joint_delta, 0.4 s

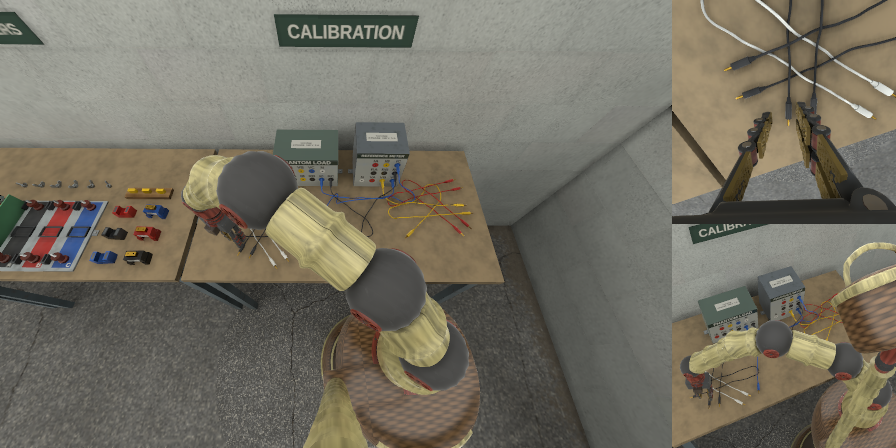R joints -50 38 24 75 0 43 -103, 462 520 77, 1 0 -100, -45 -89 0, 34. Torso joints 273. Base. Camera 41 193 924, 46 -5 -88, -10 -100 1

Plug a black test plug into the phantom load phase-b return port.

R508523515497508467507488 B500500500
